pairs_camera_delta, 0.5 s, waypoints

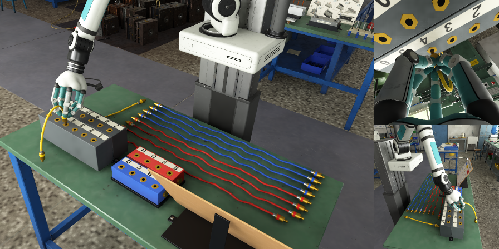R -433 -41 1136, -27 96 12, -33 2 -94, 12, tips 0 -14 142, 11 -6 146, 10 9 146, -10 10 146, -11 -6 147. Base. Camera 798, 6 -82 -57

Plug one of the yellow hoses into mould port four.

position x=+0 y=+8 z=+5 rotation rx=-0.1 ry=-0.1 rz=+0.1 grip=-12 thumb thumb_x=+0 thumb_y=+1 thumb_z=-1 index index_x=-15 index_y=+7 index_z=-9 middle middle_x=-10 middle_y=-11 middle_z=-8 ring ring_x=+11 ring_y=-11 ring_z=-8 little little_x=+15 little_y=+8 little_z=-9 | base forward=+0 left=+0 turn_left=+0.0
